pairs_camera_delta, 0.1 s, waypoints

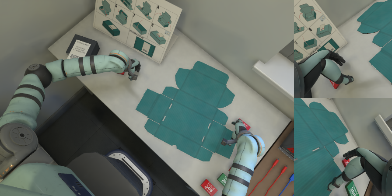R 376 156 994, -5 41 91, 34 -85 40, 81, tips 13 -10 103, 18 89 104, 3 90 105. L -59 -110 1049, -1 54 84, -46 75 -48, 45, tips 13 -11 105, 18 -68 105, 4 -68 105. Base. Camera 1058, 1 -29 -96

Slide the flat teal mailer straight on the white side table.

R: position x=+1 y=+6 z=+19 rotation rx=-0.3 ry=+0.3 rz=-0.4 thumb thumb_x=+0 thumb_y=+0 thumb_z=+0 middle middle_x=+0 middle_y=+0 middle_z=+0 | L: position x=+77 y=+53 z=-4 rotation rx=+1.4 ry=-1.0 rz=+3.7 grip=+1 thumb thumb_x=+0 thumb_y=+0 thumb_z=+0 index index_x=+0 index_y=+0 index_z=+0 middle middle_x=+0 middle_y=+0 middle_z=+0 | base forward=+0 left=-1 turn_left=+0.1
